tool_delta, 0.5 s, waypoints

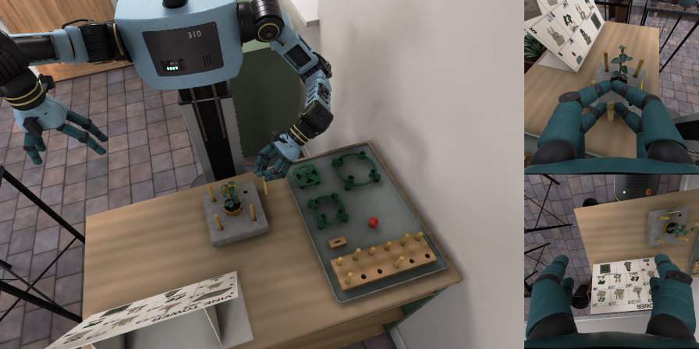R -441 505 453, 0 100 0, 99 0 16, 112, tips 19 -66 131, 19 66 131, -19 66 131, -19 -66 131. L -44 762 557, -70 58 -41, -50 0 86, 0, tips 18 6 131, 19 -7 130, -19 -13 132, -19 11 132. Base. Camera 951, -5 81 59, 100 6 0

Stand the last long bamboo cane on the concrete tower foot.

R500500500t500500500i500500500m500500500r500500500 L507562551478500515501t500498499i500503499m500508497r500492497 B500500500
